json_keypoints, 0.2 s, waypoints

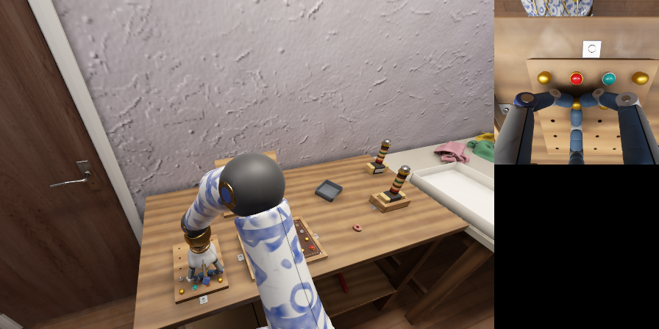R 439 129 17, -1 0 -100, 52 86 -1, 12, tips 0 -14 132, 12 7 132, -12 7 132. Base. Camera 24 123 729, 78 -26 -57, -32 -95 0
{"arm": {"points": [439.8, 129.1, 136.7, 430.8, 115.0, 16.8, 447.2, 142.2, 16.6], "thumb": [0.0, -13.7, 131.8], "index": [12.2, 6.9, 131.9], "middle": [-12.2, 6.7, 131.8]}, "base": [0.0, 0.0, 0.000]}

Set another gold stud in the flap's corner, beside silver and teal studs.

{"arm": {"points": [439.8, 129.2, 137.7, 433.9, 120.1, 17.8, 444.2, 137.2, 17.6], "thumb": [0.0, -4.8, 126.0], "index": [-0.2, 0.4, 123.0], "middle": [0.2, 0.2, 122.9]}, "base": [0.0, 0.1, 0.000]}
